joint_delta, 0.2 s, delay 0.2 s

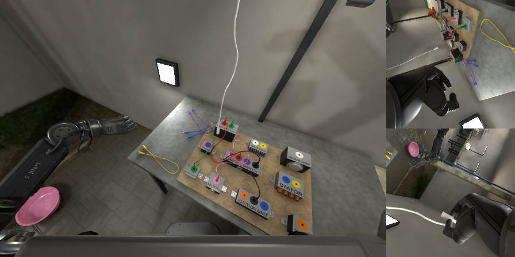R joints 126 56 -81 108 -61 44 109, 482 -96 621, 89 32 -33, -33 94 2, 0, tips 15 30 89, 15 48 91, 5 38 53, -9 36 47, -18 35 42. L joints -3 59 4 120 -84 46 73, 493 265 218, 86 -13 -50, 15 99 1, 7, tips 14 -26 91, 15 -53 92, 5 -36 62, -8 -34 55, -18 -33 50. Torso joints 821. Base. Head 0 50. Camera 130 1 621, 64 0 -77, 0 -100 0

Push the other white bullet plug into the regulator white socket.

R500500500500500500500499t502515492i503487492m500500500r500500500l500500500 L500500500500500500500499t500501500i500501500m500500499r500500500l501500499 B500500500 E499500
